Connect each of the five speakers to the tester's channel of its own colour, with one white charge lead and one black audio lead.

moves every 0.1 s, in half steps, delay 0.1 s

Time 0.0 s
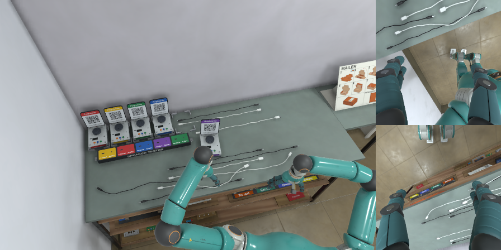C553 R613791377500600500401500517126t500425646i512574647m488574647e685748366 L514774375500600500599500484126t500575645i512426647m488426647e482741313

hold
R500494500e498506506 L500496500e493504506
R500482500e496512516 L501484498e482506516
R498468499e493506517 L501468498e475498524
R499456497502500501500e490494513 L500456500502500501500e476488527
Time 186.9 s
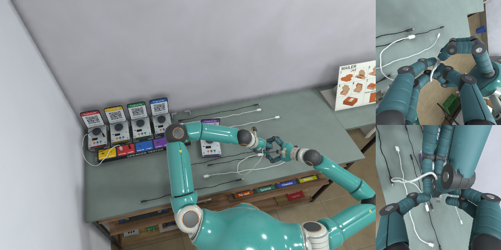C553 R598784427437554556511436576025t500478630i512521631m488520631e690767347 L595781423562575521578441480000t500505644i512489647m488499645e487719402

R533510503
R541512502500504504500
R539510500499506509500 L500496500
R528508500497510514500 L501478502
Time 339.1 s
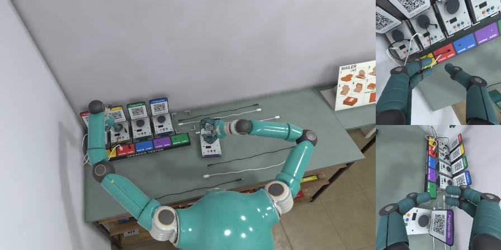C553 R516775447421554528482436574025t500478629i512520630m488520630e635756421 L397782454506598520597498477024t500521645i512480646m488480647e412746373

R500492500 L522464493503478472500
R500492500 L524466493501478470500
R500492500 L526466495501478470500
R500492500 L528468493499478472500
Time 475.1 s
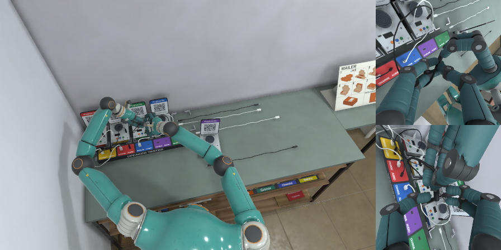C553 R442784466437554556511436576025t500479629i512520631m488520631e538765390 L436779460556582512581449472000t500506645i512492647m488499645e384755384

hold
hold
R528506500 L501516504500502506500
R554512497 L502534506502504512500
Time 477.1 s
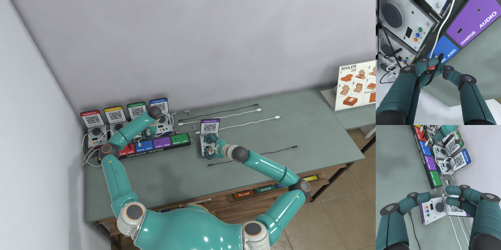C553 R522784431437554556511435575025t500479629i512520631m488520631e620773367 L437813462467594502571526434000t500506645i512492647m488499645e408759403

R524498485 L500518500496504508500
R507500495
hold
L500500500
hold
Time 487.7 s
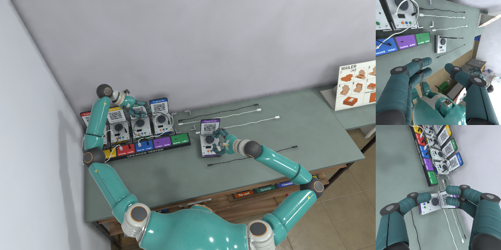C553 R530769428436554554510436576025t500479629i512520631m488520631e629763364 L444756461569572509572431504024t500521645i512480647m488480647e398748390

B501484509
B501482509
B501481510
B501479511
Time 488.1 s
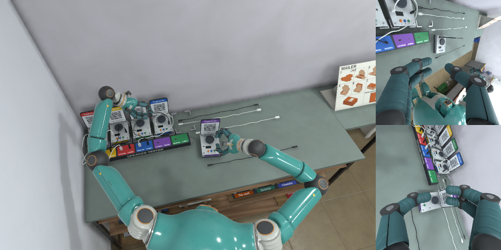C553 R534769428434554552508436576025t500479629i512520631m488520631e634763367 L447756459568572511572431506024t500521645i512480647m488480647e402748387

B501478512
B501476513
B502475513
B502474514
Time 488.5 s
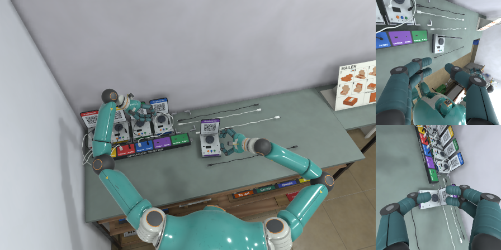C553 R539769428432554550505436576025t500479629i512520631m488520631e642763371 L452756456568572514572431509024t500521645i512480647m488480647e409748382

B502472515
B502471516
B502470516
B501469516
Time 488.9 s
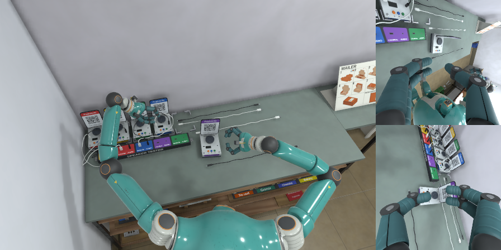C553 R546769429430554547501436577025t500479629i512520631m488520631e651763377 L457756453567572517571431512024t500521645i512480647m488480647e418748377

B502467517
B502466518
B502466519
B502465519
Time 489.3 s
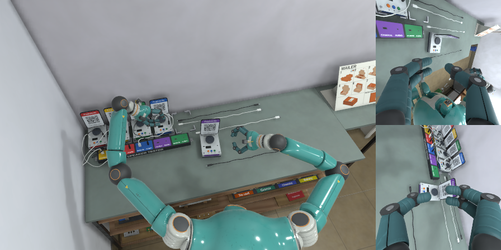C553 R554769430428554543497436577025t500479629i512520631m488520631e661763383 L464756449566572520570431516024t500521645i512480647m488480647e429748371

B502464519
B503463519
B503462520
B503462521
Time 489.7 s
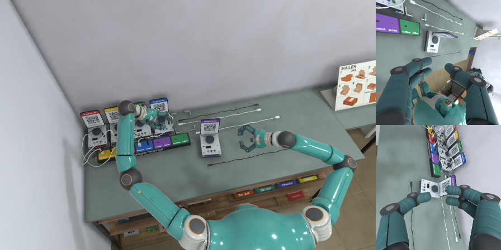C553 R562769432425554539493436576025t500479629i512520631m488520631e672763391 L471756445565572524569431520024t500521645i512480647m488480647e441748366

B502462521
B502461521
B502460521
B503460521
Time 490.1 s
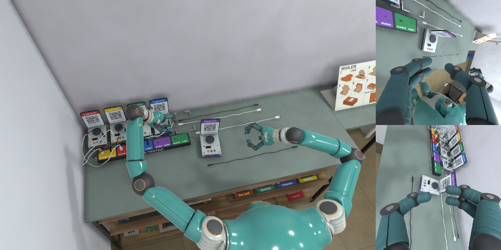C553 R571769434423554534488436576025t500479629i512520631m488520631e683763401 L479756442563572529568431524024t500521645i512480647m488480647e454748361

B503460521
B503460521
B503460522
B503459522
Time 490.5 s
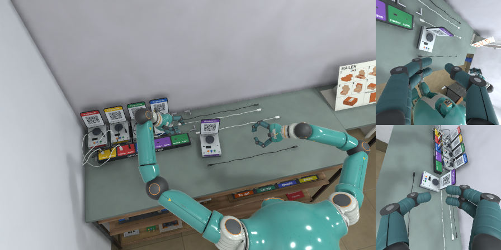C553 R580769438421554529483436575025t500479629i512520631m488520631e695763412 L488756439561572533566431529024t500521645i512480647m488480647e468748357

B502460522
B502460521
B503460521
B503460521
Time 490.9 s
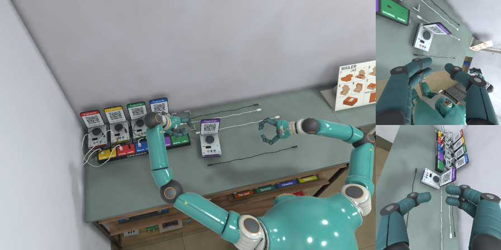C553 R589769442419554523478436573025t500479629i512520631m488520631e705763423 L498756437559572537564431533024t500521645i512480647m488480647e483748353

B502461521
B502461521
B503462520
B503462520
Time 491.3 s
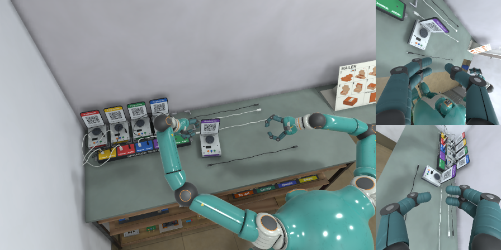C553 R598769446418554518473436572025t500479629i512520631m488520631e714763435 L506756435556572540562431537024t500521645i512480647m488480647e497748350

B502463520
B502464520
B502465519
B502465518
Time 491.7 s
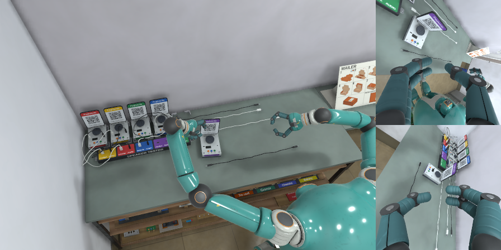C553 R605769450417554513469436570025t500479629i512520631m488520631e722763447 L515756434554572544559431541024t500521645i512480647m488480647e511748349

B502466518
B502467518
B502468517
B502470516
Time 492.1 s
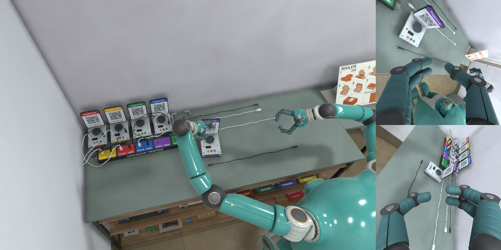C553 R612769455416554508465436568025t500479629i512520631m488520631e729763458 L523756433551572547557431544024t500521645i512480647m488480647e524748348

B502471515
B502472515
B502473515
B502474514
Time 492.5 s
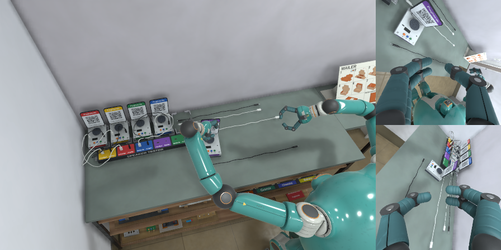C553 R617769459416554504462436566025t500479629i512520631m488520631e735763468 L529756433549572549555431547024t500521645i512480647m488480647e535748348

B501476513
B501477512
B501479511
B501480510
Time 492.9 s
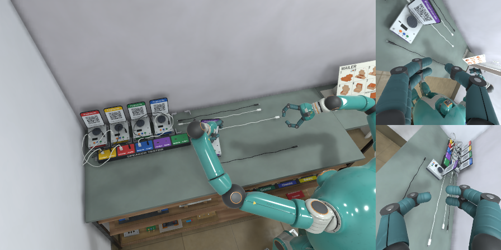C553 R622769463416554501459436565025t500479629i512520631m488520631e739763476 L535756433547572551553431549024t500521645i512480647m488480647e544748349

B501482510
B501483509
B501485508
B501487507
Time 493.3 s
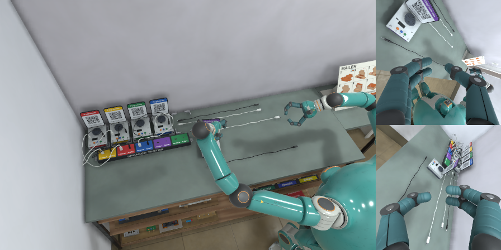C553 R625769465416554498457436564025t500479629i512520631m488520631e741763483 L539756434546572552552431550024t500521645i512480647m488480647e551748349

B501488506
B500490505
B500492505
B500493504
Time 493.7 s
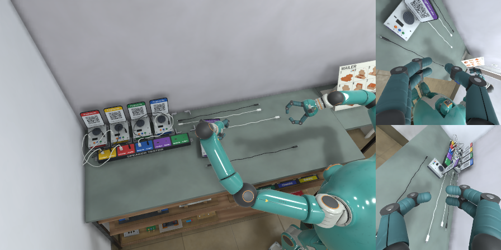C553 R627769467416554497456436563025t500479629i512520631m488520631e743763487 L541756434545572553551431551024t500521645i512480647m488480647e555748350

B500495503
B500497501
hold
hold
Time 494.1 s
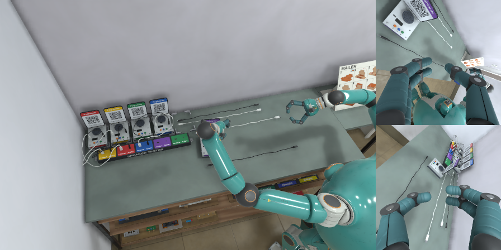C553 R628769468416554496456436562025t500479629i512520631m488520631e744763489 L543756434544572553550431552024t500521645i512480647m488480647e557748350

R505520518 L519504506
R514540539499500497500 L541508511
R519552552493506486500 L560512517
R519556556488512473500 L569512521
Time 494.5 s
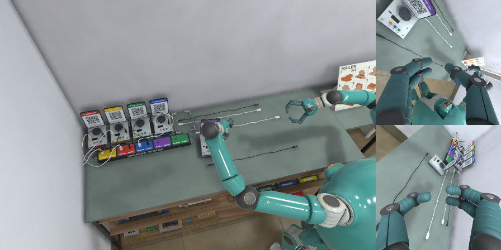C553 R630776475418558497454439565025t500479629i512520631m488520631e748766488 L550758437544572553550431552024t500521645i512480647m488480647e556750347

R517560557486514468500 L573514523
R515560557486514468500t500496500i500504500m500504500 L573514523t500497500i500503500m500503500
R517560557486516466500t500493500i500507500m500507500 L574514521t500495499i500504499m500504499
R518558558488516467500i500506500m500506500 L574514521t500497500i500503500m500503500
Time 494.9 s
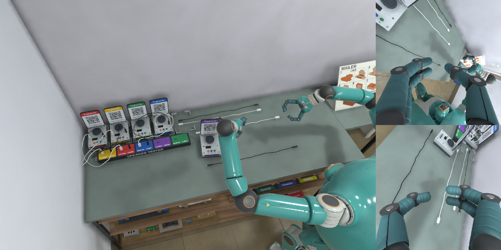C553 R634788486432574497449456574028t500477629i512522631m488522631e746766488 L565761441544572553550431552022t500520645i512481647m488481647e556751346

R517560555490518467500 L576514522t500493498i500505499m500505499
R517560557490518467500 L575514524502500501500t500501500i500499500m500499500
R515560557493520466500 L575514524t500501500i500500501m500500501
R516562555493520466500 L573514523t500503501i500499501
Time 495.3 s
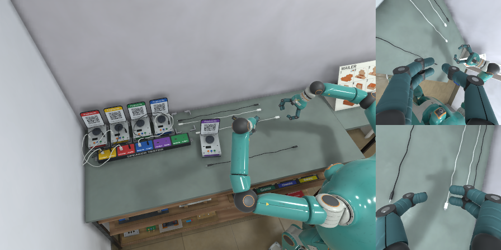C553 R638802499452588497451476584038t500472629i512527631m488527631e739766489 L581764446544572553551431552015t500516644i512484646m488484646e556753347

R516562555495520467500 L574514521
R516564555496520468500 L576514522e503498523
R514562554498522469500 L575514524
R515564552498522469500 L575514524501502498500
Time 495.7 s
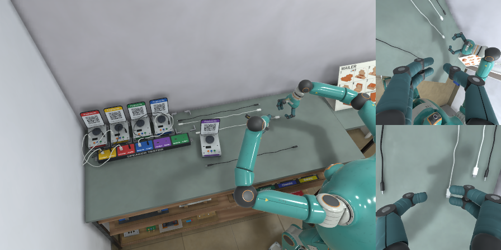C553 R642816511475597498461491592038t500472629i512527631m488527631e729767489 L598767451544573553551431552018t500518645i512483647m488483647e556753352

R515566552499522467500 L576516522
R512568547500520470500 L572514520
R509558534502512479500 L558510516
R508548523502506490500 L540508513
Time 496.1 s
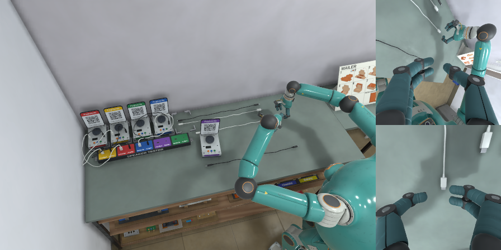C553 R646831522498600499474501597038t500472629i512527631m488527631e714770487 L614770455544572553551431552018t500518645i512483647m488483647e558754360

R503528512 L523504508
hold
hold
hold
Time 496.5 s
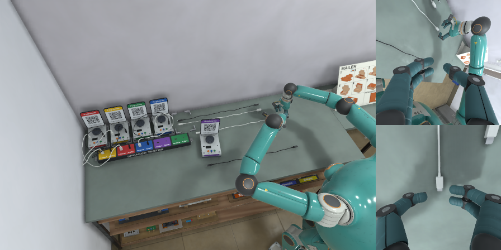C553 R646836524500600500476500597038t500472629i512527631m488527631e710772485 L618771457544572553551431552018t500518645i512483647m488483647e559754364

L498500499
hold
R496512500500502500500t500506500i500495500m500495500
R488536502502504501500
R488548502i500495500m500495500
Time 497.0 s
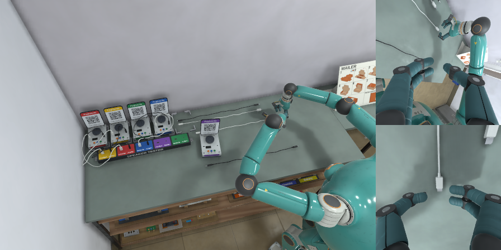C553 R646837524500600500477500597037t500472629i512526631m488526631e709773485 L618771457545572553551431552018t500518645i512483647m488483647e559754364

R493540501500502500500t500501500i500499500m500499500
R497526501t500500499i500499499m500499499
R501518498t500499500i500498500m500498500
R502512501
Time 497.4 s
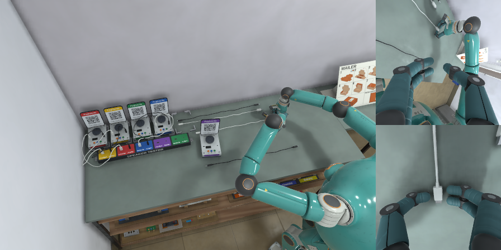C553 R644845524500600500478500598028t500477629i512522630m488522630e706777483 L618771457545572553551431552018t500518645i512483647m488483647e559754364

Rt500501500i500497500m500497500
Rt500504498i500496499m500496499
Rt500505498i500496499m500496499
Rt500504499
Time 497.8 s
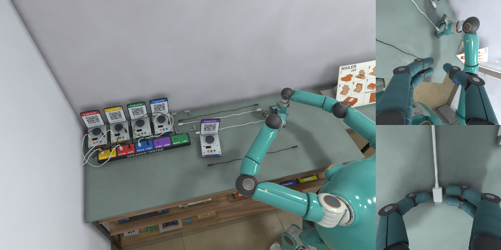C553 R644846525500600501479499598025t500477628i512520629m488520630e706777483 L618771457545572553551431552018t500518645i512483647m488483647e559754364

R502506496t500503500i500497500m500497500
hold
Rt500502500i500497500m500497500
Rt500502500
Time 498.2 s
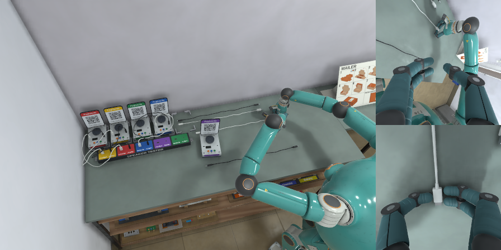C553 R644846524500600501478499598017t500482627i512517628m488516629e706777483 L618771457545572553551431552018t500518645i512483647m488483647e559754364

Ri500497500m500498500
Rt500502500m500498500
Rt500502500m500498500
Ri500498501m500497501
R502502501t500503500
Ri500497501m500497500
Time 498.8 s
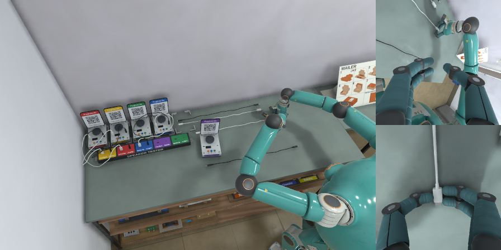C553 R644846524500600501478499598013t500483627i512514628m488514629e706777483 L618771457545572553551431552018t500518645i512483647m488483647e559754364

Ri500497500
Rt500504499m500497499
R501504498i500497500
hold
Ri500496499m500496499
hold
R497492497 L497502503
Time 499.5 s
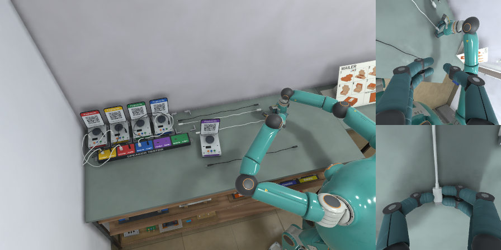C553 R644846524500600501479499598012t500484628i512513629m488513629e706777483 L618771457545572553551431552018t500518645i512483647m488483647e559754364

R489470491499498502500 L492504508
R480450485500492511500 L486506513
R479446478499484522500 L482508516
R479450473501480529500 L481512518
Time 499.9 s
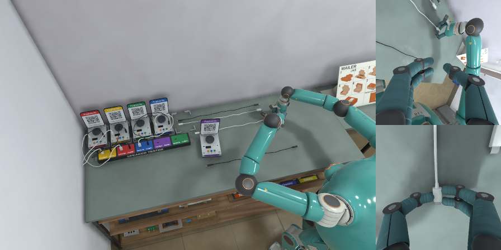C553 R642840522496600500476499597012t500484628i512513630m488513630e708774484 L616772458545572553551431552018t500518645i512483647m488483647e559755364

R476452470500478530500 L482512521
R472454468502478531500 L480512522
R473454467504480532500 L478514521
R474458465504480532500 L480514520
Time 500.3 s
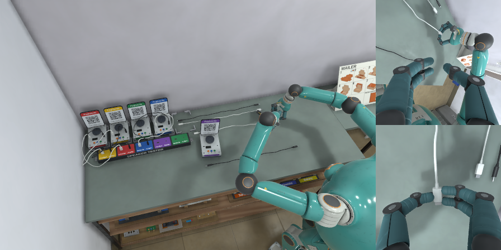C553 R636829516474597500462490592012t500484628i512513630m488513630e720773487 L612774463545572553551431551018t500518645i512483647m488483647e560757366

R472458464504480532500 L482514521
R472460464506480531500 L480514520
R473460462508480532500 L480514520
R473462462510482533500 L482514521
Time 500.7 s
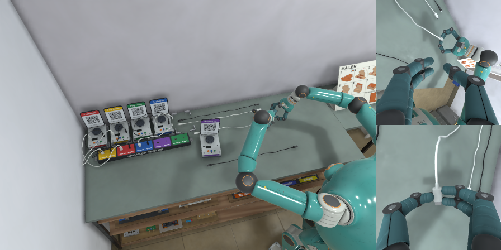C553 R629819508452588498452476584012t500484628i512513630m488513630e728774488 L607777467545572553550431551018t500518645i512483647m488483647e561759369

R473464462510482533500 L485516520
R472464459511482531500 L487518520501498503500
R470464459512484532500 L489520521
R470464459514484532500 L494520519
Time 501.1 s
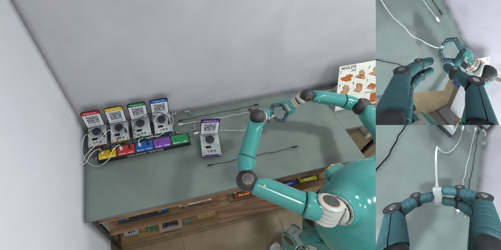C553 R623810499433574497449457575012t500484628i512513630m488513630e735777488 L604781472544572553551431552018t500518645i512483647m488483647e562761371

R470464459514486532500 L499524517500500500500
R473468462510488526500 L506522511
R475472467505492518500 L509516504
R482480477503498508500 L508508501
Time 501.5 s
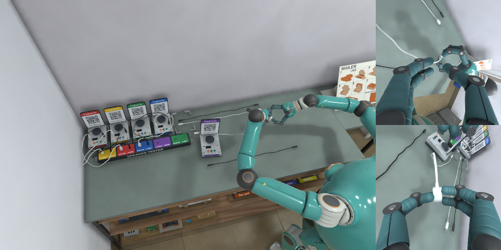C553 R615801490418556496454438563012t500484628i512513630m488513630e736781487 L604786476544572554551431551018t500518645i512483647m488483647e563763374

R492490488 L504504500
hold
hold
hold
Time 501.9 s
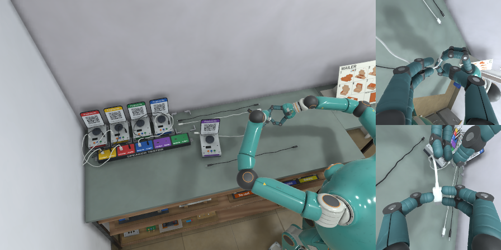C553 R614799487416555496455436563012t500484628i512513630m488513630e736780487 L605787475544572554551431551018t500518645i512483647m488483647e563764374

hold
L506518516496498505500
L511536529494494508500
L514532528
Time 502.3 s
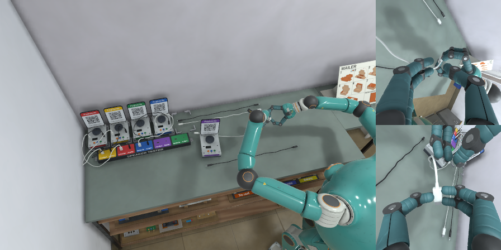C553 R614799487416555496455436563012t500484628i512513630m488513630e736780487 L605788477542573553551432553018t500518645i512483647m488483647e564764376

L514514517499498502500m500500499
R498500499 L521508502
L527506494m500501499
L529506493m500502499
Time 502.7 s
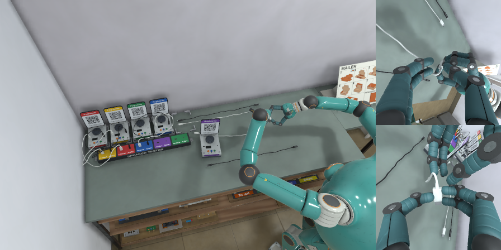C553 R614799488417555496455436563012t500484628i512513629m488513630e736780487 L608793480539575553552435555018t500517645i512483647m488481647e566764380

L527508499t500502501
L522512505
L515512511m500502500
L508510512
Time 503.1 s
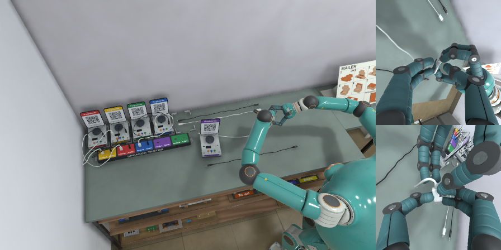C553 R614799487416555496455436563012t500484628i512512629m488513630e736781487 L614795480539575553552435555018t500518646i512483647m488483646e567765381

L504508511
L502504505
hold
Lt500496500i500505500m500504501
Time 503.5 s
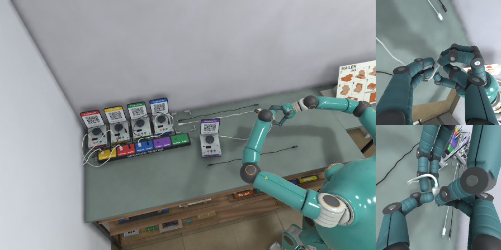C553 R614799487416555496455436563012t500484628i512512629m488513630e736781487 L615796482539575552552435555017t500518646i512483647m488484646e568766383

Lt500495500i500506500
Lt500495500m500505500
Lt500495500i500506500
Lt500495500i500506499m500501499
